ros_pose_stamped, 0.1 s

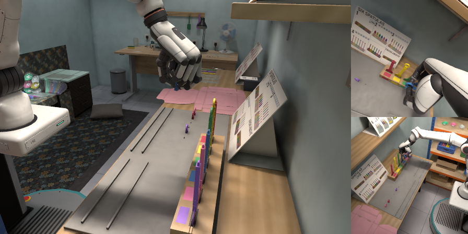R 720 -20 1085, -15 9 -98, 98 -11 -16, 0, tips 24 53 154, 26 78 157, 10 64 89, -14 61 79, -31 59 72. Base. Camera 864 -710 1315, -19 89 -42, 98 22 3
pose: {position: {x: 0.7200, y: -0.0204, z: 1.0846}, orientation: {x: -0.746, y: -0.661, z: 0.026, w: 0.083}}
gripper: {position: 0.0000}
thumb: {thumb_x: 0.0244, thumb_y: 0.0530, thumb_z: 0.1543}
index: {index_x: 0.0259, index_y: 0.0785, index_z: 0.1570}
middle: {middle_x: 0.0095, middle_y: 0.0639, middle_z: 0.0886}
ring: {ring_x: -0.0140, ring_y: 0.0613, ring_z: 0.0793}
little: {little_x: -0.0312, little_y: 0.0593, little_z: 0.0723}
base: {forward: 0.0000, left: 0.0000, turn_left: 0.000}

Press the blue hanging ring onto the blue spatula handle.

pose: {position: {x: 0.7519, y: -0.0600, z: 1.0807}, orientation: {x: -0.737, y: -0.669, z: 0.023, w: 0.092}}
thumb: {thumb_x: 0.0248, thumb_y: 0.0600, thumb_z: 0.1512}
index: {index_x: 0.0280, index_y: 0.0696, index_z: 0.1525}
middle: {middle_x: 0.0095, middle_y: 0.0640, middle_z: 0.0885}
ring: {ring_x: -0.0142, ring_y: 0.0609, ring_z: 0.0791}
little: {little_x: -0.0307, little_y: 0.0593, little_z: 0.0723}
base: {forward: -0.0001, left: 0.0001, turn_left: 0.000}
